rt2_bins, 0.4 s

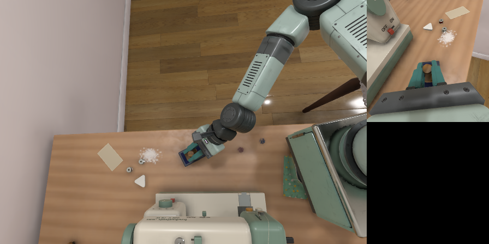R 424 -138 63, 72 26 -65, 34 -94 0, 22. Camera 386 -92 710, 6 -25 -97, -97 22 -11

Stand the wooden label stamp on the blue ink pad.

0 128 129 124 128 128 128 254
